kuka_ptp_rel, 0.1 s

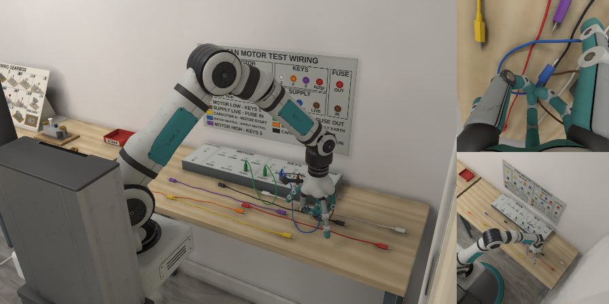R joints 32 37 98 0 44 2, 535 -293 34, 0 0 -100, 83 -56 0, 0, tips 0 -5 132, 101 -33 138, 6 4 132, -5 4 133, -99 -32 140. Torso joints 604. Base. Camera -489 -626 814, 75 47 -46, 51 -86 -5

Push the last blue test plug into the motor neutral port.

PTP_REL {A1 0.04, A2 -0.43, A3 -0.01, A4 -0.01, A5 0.45, A6 -0.03}
GRIP(6.0)
SET_index({index_x -2.4, index_y 0.6, index_z 1.2})
SET_little({little_x 2.3, little_y 0.6, little_z 1.2})
